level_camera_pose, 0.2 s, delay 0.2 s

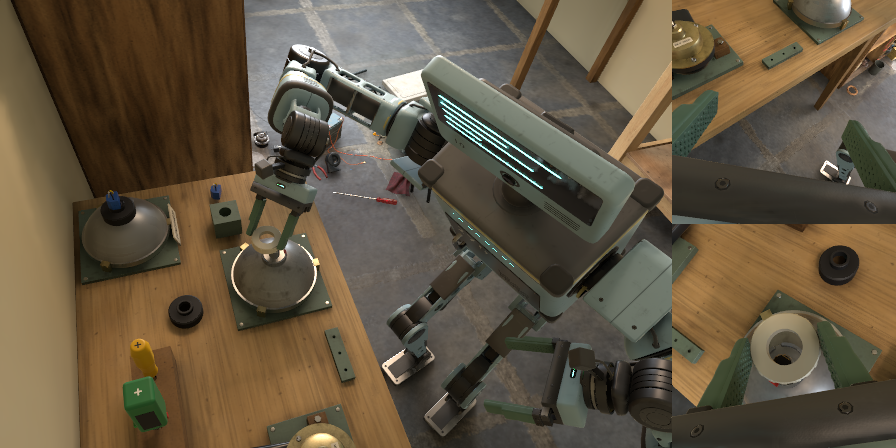R -63 797 596, -30 76 -58, -89 0 45, 57. L 328 745 316, -72 60 35, 47 5 88, 110. Base. Camera 1807, 7 78 62, 100 -9 0
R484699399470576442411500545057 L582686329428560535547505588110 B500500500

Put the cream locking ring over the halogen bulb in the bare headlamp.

R487703400470576442411500545047
